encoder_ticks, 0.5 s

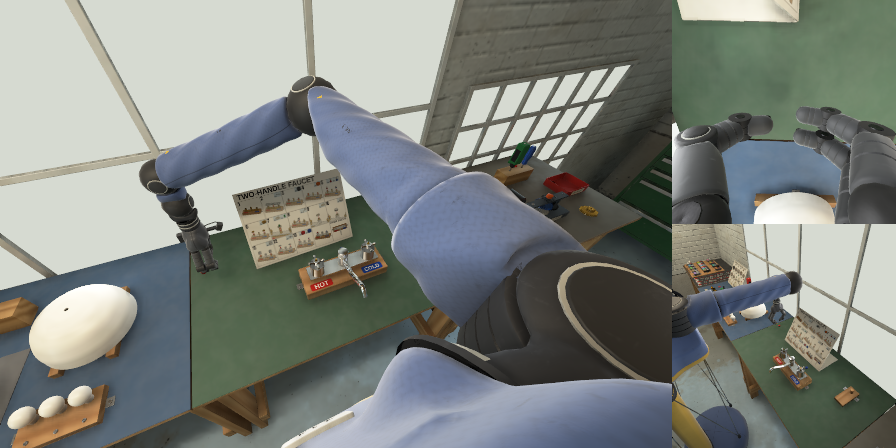R joints 91 14 -113 82 -68 4 -9, 824 6 107, -1 0 -100, -97 23 1, 25, tips 0 -25 159, 15 23 160, -15 23 160. Torso joints 877. Base. Camera 126 -49 845, 58 -40 -71, -57 -82 0
3081,2209,767,2977,1273,2097,1949,25,0,-25,159,15,23,160,-15,23,160,877,0,0,2048

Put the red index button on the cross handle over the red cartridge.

3028,2105,746,2778,1303,2125,1868,25,0,-24,159,15,22,160,-15,22,160,878,0,0,2048
